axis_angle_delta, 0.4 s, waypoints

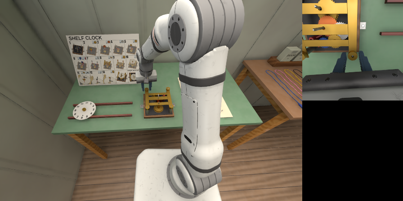R 498 180 86, 0 0 -100, -14 99 0, 31. Camera -2 150 625, 60 0 -80, 0 -100 0

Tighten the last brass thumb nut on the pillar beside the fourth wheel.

position: 0.0 0.0 0.0; rotation: 0.02 -0.02 1.00 1.2; gripper: 2.3
